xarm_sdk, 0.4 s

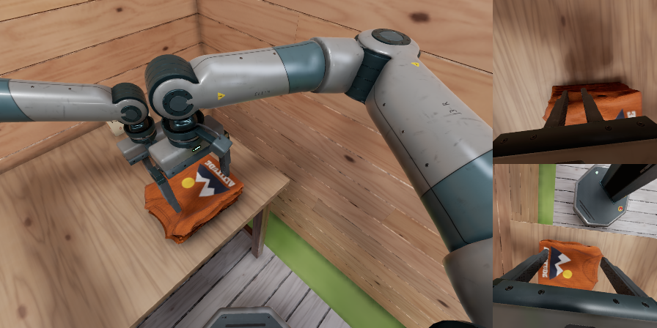R 422 96 997, 0 0 -100, -67 74 0, 128. L 550 244 878, 0 0 -100, 67 -74 0, 32. Base. Camera 132 1 1440, 63 -2 -78, -2 -100 0
right.set_servo_cartesian([421.8, 95.7, 996.8, -179.8, 0.0, -138.1])
right.set_gripper_position(850)
left.set_servo_cartesian([549.6, 244.2, 877.6, 180.0, -0.1, 42.0])
left.set_gripper_position(211)
base.move(0.0, 0.0, 0.0)

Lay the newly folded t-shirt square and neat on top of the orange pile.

right.set_servo_cartesian([421.7, 95.6, 996.9, -179.8, 0.0, -138.1])
left.set_servo_cartesian([542.5, 238.2, 874.5, 180.0, 0.1, 42.0])
base.move(-0.1, 0.0, 0.0)
